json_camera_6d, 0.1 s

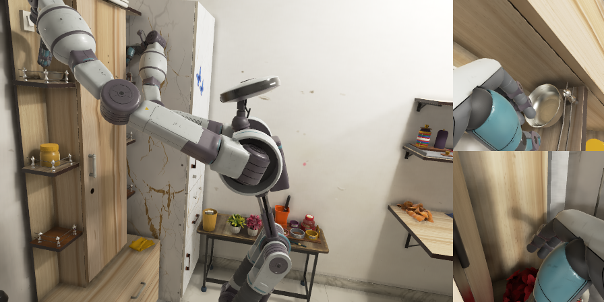R -604 -485 1623, -59 80 -11, -67 -41 62, 96, tips 21 1 153, 30 117 155, 6 117 155. L -694 -343 1106, -29 93 24, 42 35 -84, 22, tips 22 -37 153, 29 -79 155, 6 -79 155. Base. Camera 1629, 8 -96 -26
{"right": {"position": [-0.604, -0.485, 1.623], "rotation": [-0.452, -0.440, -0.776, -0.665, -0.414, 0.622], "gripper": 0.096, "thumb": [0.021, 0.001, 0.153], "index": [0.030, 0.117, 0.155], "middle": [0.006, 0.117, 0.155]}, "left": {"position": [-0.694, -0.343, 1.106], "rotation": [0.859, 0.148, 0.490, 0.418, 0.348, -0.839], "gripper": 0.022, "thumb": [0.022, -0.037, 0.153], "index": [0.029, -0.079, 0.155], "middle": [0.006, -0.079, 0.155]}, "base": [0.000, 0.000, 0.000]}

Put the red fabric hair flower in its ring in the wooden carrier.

{"right": {"position": [-0.623, -0.476, 1.628], "rotation": [-0.488, -0.438, -0.755, -0.663, -0.376, 0.647], "gripper": 0.098, "thumb": [0.021, 0.000, 0.153], "index": [0.030, 0.120, 0.155], "middle": [0.006, 0.117, 0.155]}, "left": {"position": [-0.691, -0.339, 1.114], "rotation": [0.874, 0.270, 0.403, 0.310, 0.328, -0.893], "gripper": 0.022, "thumb": [0.022, -0.037, 0.153], "index": [0.029, -0.079, 0.154], "middle": [0.006, -0.078, 0.154]}, "base": [0.000, 0.000, 0.000]}
